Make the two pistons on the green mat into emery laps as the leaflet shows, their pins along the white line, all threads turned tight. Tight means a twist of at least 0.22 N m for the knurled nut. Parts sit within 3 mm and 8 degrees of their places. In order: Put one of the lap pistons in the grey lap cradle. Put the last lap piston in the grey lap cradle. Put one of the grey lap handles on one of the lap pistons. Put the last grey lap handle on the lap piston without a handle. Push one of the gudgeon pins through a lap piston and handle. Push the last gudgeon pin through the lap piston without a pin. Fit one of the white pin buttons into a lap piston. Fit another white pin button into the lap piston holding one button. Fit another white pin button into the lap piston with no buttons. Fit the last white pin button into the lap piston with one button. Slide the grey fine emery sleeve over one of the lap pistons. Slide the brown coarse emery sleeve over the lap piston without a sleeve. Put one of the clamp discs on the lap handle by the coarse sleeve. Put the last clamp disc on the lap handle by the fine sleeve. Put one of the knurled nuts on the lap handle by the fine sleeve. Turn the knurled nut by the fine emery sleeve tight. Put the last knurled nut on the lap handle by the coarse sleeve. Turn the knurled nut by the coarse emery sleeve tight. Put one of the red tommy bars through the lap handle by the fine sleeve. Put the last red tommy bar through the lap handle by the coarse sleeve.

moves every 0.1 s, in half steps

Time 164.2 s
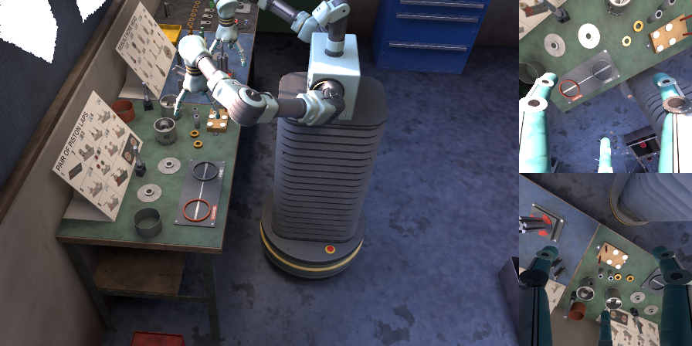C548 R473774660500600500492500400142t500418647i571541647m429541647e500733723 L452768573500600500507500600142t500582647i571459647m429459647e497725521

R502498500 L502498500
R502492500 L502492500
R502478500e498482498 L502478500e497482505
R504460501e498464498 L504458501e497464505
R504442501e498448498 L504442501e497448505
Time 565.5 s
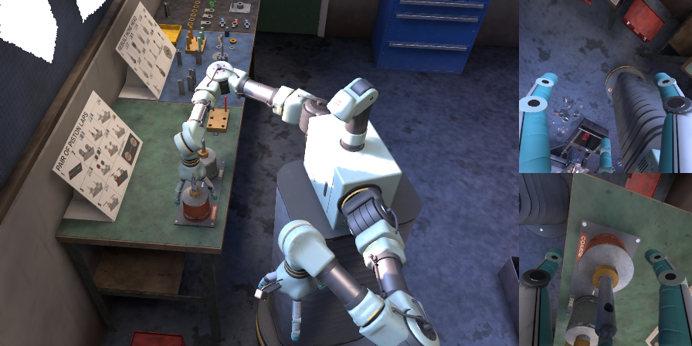C548 R449820519500600499405500531136t500421648i564538649m435537649e473744584 L526753379500600500413500549142t500582647i571459647m429459647e579724344

hold
Ri503501499m498501499
Rt500499500
R502496502t500505500i497498500m503498500
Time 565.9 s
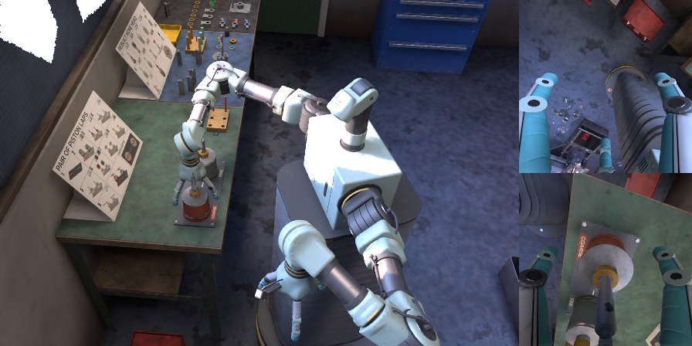C548 R449819519500600499405500531142t500418647i571541647m429541647e473744584 L526753379500600500413500549142t500582647i571459647m429459647e579724344

R502484502t500513500i490494500m510494500
R502468502i490494500
R502444500t500509499i491495499m509495499
R502426500t500506499i491495499m509495499
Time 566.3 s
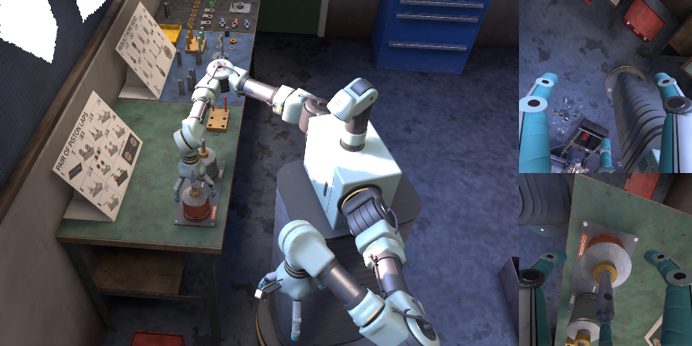C548 R449817519500600499405500531124t500430647i561535647m439535647e473742584 L526753379500600500413500549142t500582647i571459647m429459647e579724344

R502412500t500505500i491495500m509495500
R503406505t500505500i490494500m510494500
R509398516t500506500i490494500m510494500
R517398534t500508500i490494500m510494500
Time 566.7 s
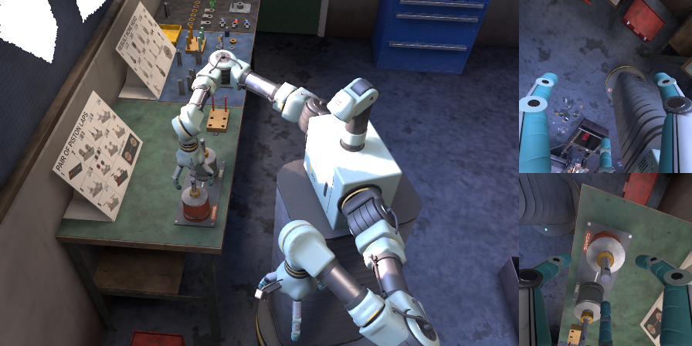C548 R449801519499600499405500531098t500439646i548528647m452528647e475733585 L526753379500600500413500549142t500582647i571459647m429459647e579724344

R536426573t500508500i490494499m510494499e550476564
R555464609t500508500i490494495m510494495
R568504637t500508500i490494491m510494491
R570528645t500508500i488493488m512493488
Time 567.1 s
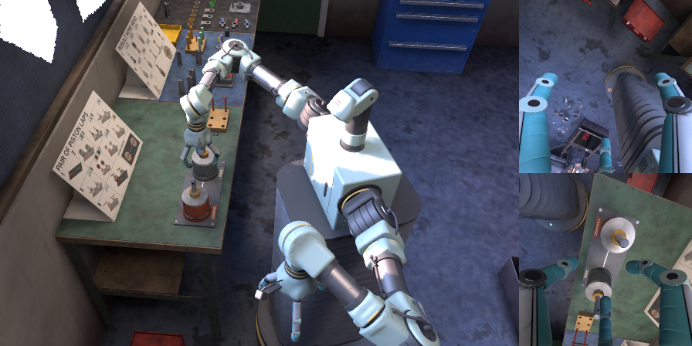C548 R455792531499600499405500531075t500448646i536521644m464521644e486731599 L526753379500600500413500549142t500582647i571459647m429459647e579724344

R572540646t500512495i490494491m510494491
R566548642500494500500t500512492i491495495m509495495
R556562634504466503500t500511489i498499498m502499498
R540576623509432506500t500512490i497498499m503498499
